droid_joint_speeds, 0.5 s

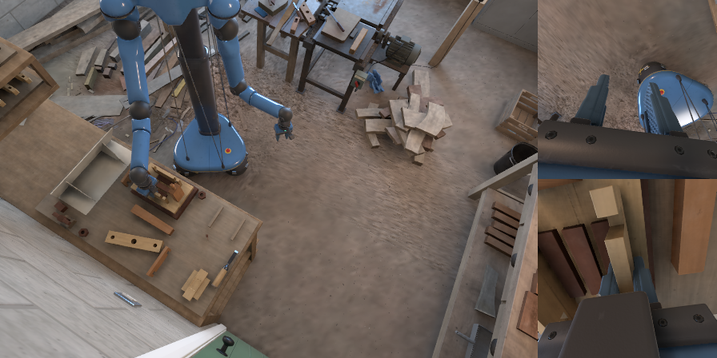R joints -3 43 46 0 -90 -55, 672 -189 925, 0 0 -100, 85 -53 0, 18. L joints 50 2 98 0 -101 144, 320 501 866, 1 0 -100, 24 -97 0, 45. Torso joints 762. Base. Camera 1256 298 2443, -39 7 -92, 5 100 5

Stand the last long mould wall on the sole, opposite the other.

[0.00, 0.02, -0.05, 0.00, 0.01, 0.01, 0.68, 0.00, 0.00, 0.00, 0.00, 0.00, 0.00, 0.52, 0.000, 0.000, 0.000, 0.000]
